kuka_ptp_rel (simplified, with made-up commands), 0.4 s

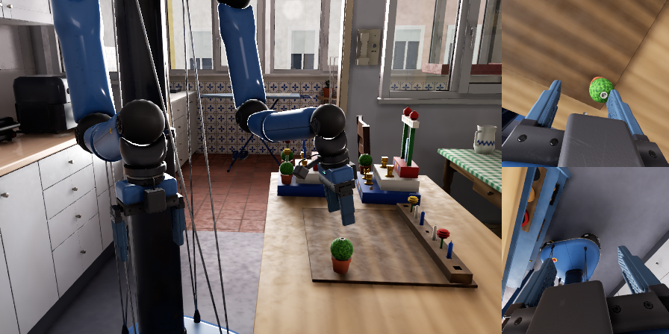R joints 0 8 101 0 -109 0, 480 -216 166, 0 0 -100, 0 -100 0, 94. L joints -3 11 91 -11 -99 69, 520 231 137, 7 18 -98, 93 -38 -1, 70. Torso joints 830. Base. Camera 1123 -431 495, -80 54 -27, 56 83 0

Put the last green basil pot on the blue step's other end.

R: PTP_REL {A1 -0.08, A2 -0.07, A3 0.15, A4 -0.03, A5 -0.05, A6 0.07}
L: PTP_REL {A1 -3.85, A2 4.34, A3 -10.12, A4 -0.86, A5 4.97, A6 5.43}
